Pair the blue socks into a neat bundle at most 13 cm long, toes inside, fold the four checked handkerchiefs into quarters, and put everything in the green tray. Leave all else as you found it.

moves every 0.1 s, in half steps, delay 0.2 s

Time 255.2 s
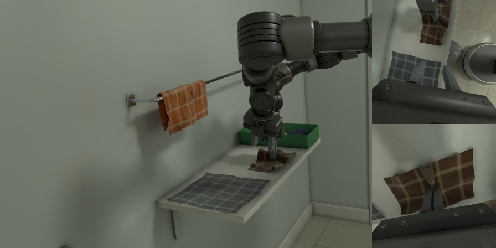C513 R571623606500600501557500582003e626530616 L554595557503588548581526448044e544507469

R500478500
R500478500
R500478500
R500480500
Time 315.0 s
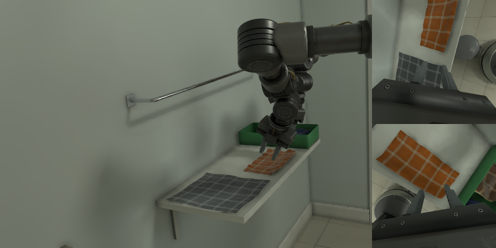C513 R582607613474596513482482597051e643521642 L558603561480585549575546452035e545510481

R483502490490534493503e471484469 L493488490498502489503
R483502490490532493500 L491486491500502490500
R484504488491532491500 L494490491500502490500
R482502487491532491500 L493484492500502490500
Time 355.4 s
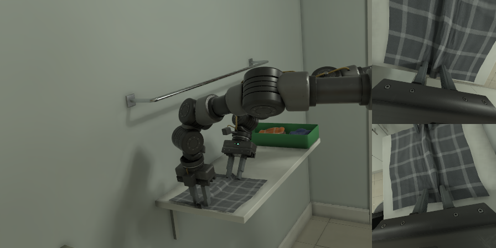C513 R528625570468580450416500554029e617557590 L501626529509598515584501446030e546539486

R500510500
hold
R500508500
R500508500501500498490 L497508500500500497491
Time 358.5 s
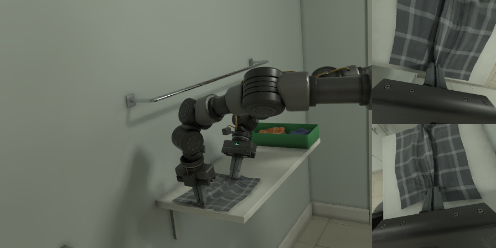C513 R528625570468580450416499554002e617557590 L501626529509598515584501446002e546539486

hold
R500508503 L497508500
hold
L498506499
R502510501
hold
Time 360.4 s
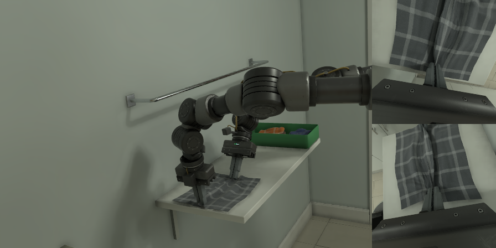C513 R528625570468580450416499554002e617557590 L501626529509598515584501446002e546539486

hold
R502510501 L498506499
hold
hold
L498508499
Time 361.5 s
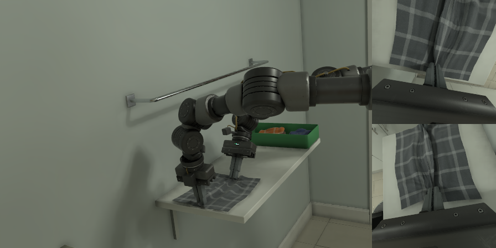C513 R528625570468580450415499553002e617557590 L501626529509598515584501446002e546539486

hold
L498506499
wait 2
R500508503
Re500500503 L498504499
R502506501 L498502499
R502502501e503492512 L498500499
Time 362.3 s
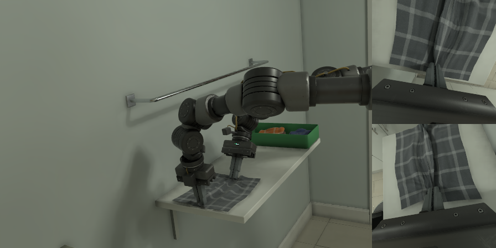C513 R528625570468580450416500554002e617557591 L501626529509598515584500446002e546538486

R500500503e500494510 L498498499
R500496503e502494507 L498496499
R502492501e500492503 L500492500
R502488501e501488506 L500488500
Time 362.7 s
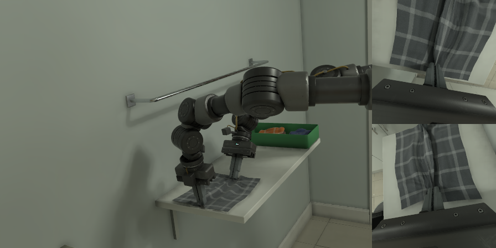C513 R528625570468581450416500554002e617555592 L501625529509598515584500446002e546538486

R502486501e499486509 L500484500
R500484503e501486508 L500482500
R500488500e499490504
hold
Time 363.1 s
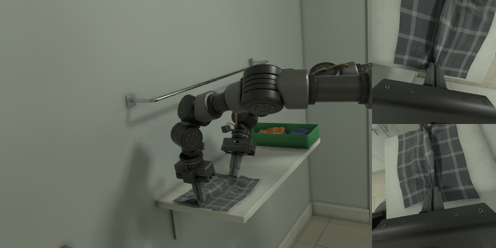C513 R528622570468581450416500554002e617553594 L501623529509598515584500446002e546536486

hold
R502500501
L500498500
hold
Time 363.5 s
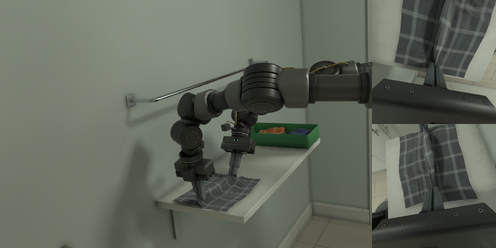C513 R528621570468581450416500554002e617552594 L501622529509598515584500446002e546536486

hold
hold
R499492502 L500492497
R500482503502500501500 L500484497500500503500
R502470501503500502500 L502470497502500504500
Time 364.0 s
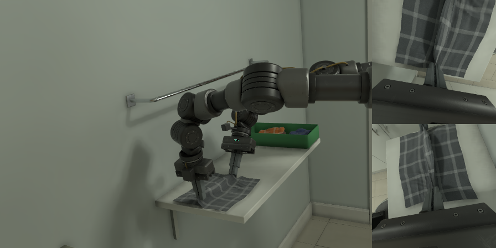C513 R528621570468581450416500554002e617552594 L501622529509598515584500446002e546535486

R503462502502500504500 L505462496502500504500
R500452503504500505500 L505454496501500506500
R503450502505502506500 L506452495502500507500
R503448502507502508500 L506450495506500509500
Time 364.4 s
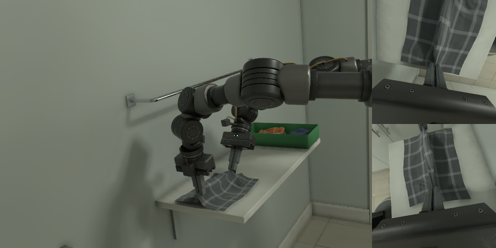C513 R528615570466581451416497554002e618545599 L501616529507598516584503446002e546530481

R507448500509500511500 L509448494508500513500
R511448498509500514500 L509448494509500514500
R516450499509500514500 L511448495509500514500
R516450502511500515500 L513452499511500515500
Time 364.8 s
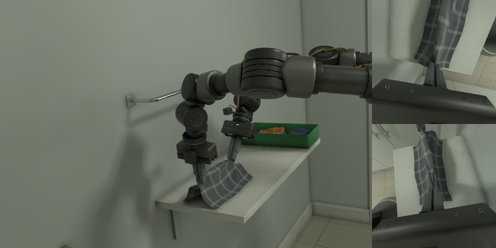C513 R529606570462581455416490554002e620538605 L502607528501598520584510446002e546525472

R516456505511500515500 L516458502510500517500
R517464507509500514500e525462538 L515464503509500514500
R514470508508500513500 L514472505506500512500
R514478508506500509500 L511478505506500509500
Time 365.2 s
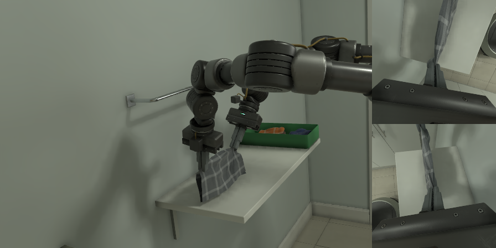C513 R532596570452579461418476553002e626528616 L505597528489596527581524447002e548520458

R510486507504500505500 L509486504504500505500
hold
hold
R502500501
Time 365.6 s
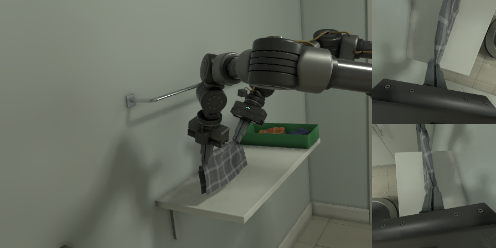C513 R534592571447577464420470552002e628525619 L507593529484594531580530448002e548519455

hold
hold
hold
hold
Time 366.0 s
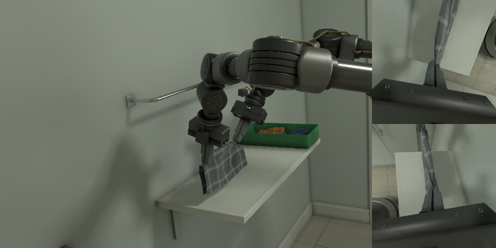C513 R534592571447577464420470552002e628525619 L507593529484594531580530448002e548519455

hold
hold
hold
hold
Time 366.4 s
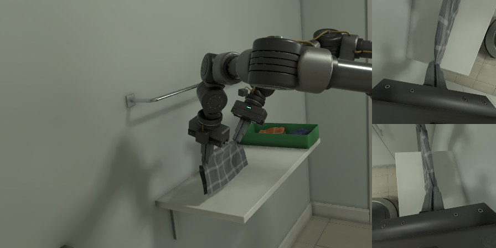C513 R534592571447577464420470552002e628525619 L507593529484594531580530448002e548519455

hold
hold
hold
R502498504 L502500501499500502500
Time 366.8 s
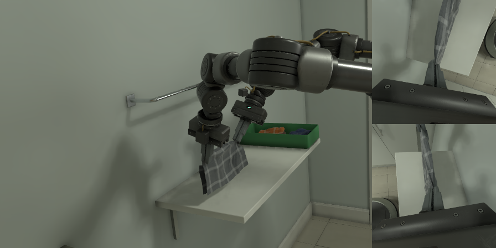C513 R534592571447577464420470552002e628525619 L507593529484594531580530448002e548519455

R506498512504500501500 L504498508500500503500
R511496523506502502500 L509496519502500504500
R517494535508502503500 L516494532504500505500e501492513
R520494544508502503500 L521494543502500507500
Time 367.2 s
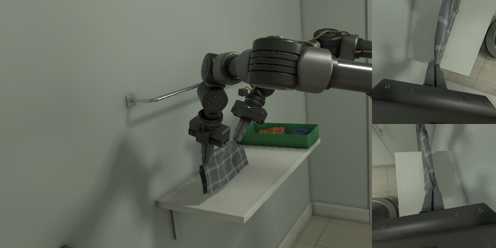C513 R534592572447577465420468551002e629524621 L508592530483593531580532448002e548519455

R523494554510502503500 L524492552504500508500
R525496560512504504500 L525492558506500509500
R524496562514504505500 L525496560506500509500
R524498562514504505500 L524498562506500509500
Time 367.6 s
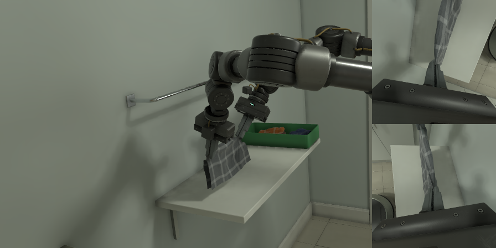C513 R538590581445578470422464550002e634522627 L512591539479592534578537449002e548518460

R524498562512502504500e529484531 L524498562506500509500
R523500564510502503500e530484530 L523498564504500508500
R522502565510504503500e529488528 L522500565504500508500
R521504567509504501500e529492528 L521504567504500505500
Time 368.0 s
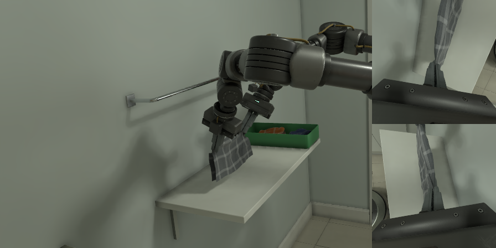C513 R543590593441578478424457549002e640519634 L517591552474589538576543451002e548518468

R522506568509504501500 L521508567504500505500
R519508569509504501500 L519510569504500505500e507500562
R517512565510504500500 L517512565502500507500
R516514559510504500500 L518514557502500507500
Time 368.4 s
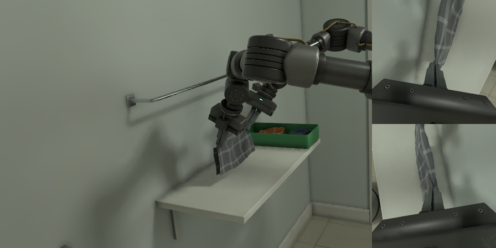C513 R547591607440578484426452548002e646518640 L521592565470587540574547452002e549519480

R515516548509504501500 L514518545504500505500
R511518535506502502500 L510520534504498505500
R508520523505502504500 L506520522
R507520515 L506520512502500504500
